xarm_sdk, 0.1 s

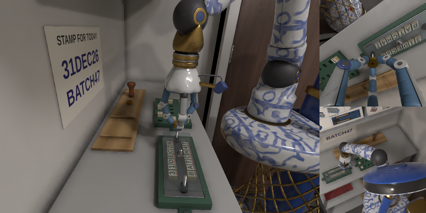R 429 195 81, 1 0 -100, 86 50 1, 22, tips 0 -19 146, 17 9 146, -16 9 146. Base. Camera 492 611 307, -3 -91 -40, -100 0 5
arm.set_servo_cartesian([428.6, 195.2, 81.1, 179.5, 0.0, 120.3])
arm.set_gripper_position(129)
arm.move_thumb(0.0, -18.5, 146.5)
arm.move_index(17.2, 9.5, 146.3)
arm.move_middle(-15.6, 9.3, 146.5)
base.move(0.0, 0.0, 0.0)

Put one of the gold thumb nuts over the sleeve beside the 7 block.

arm.set_servo_cartesian([428.7, 195.3, 78.9, 179.5, 0.0, 120.3])
arm.set_gripper_position(40)
arm.move_thumb(0.0, -13.2, 144.2)
arm.move_index(11.4, 5.1, 143.8)
arm.move_middle(-9.3, 4.9, 143.5)
base.move(0.1, -0.1, 0.0)
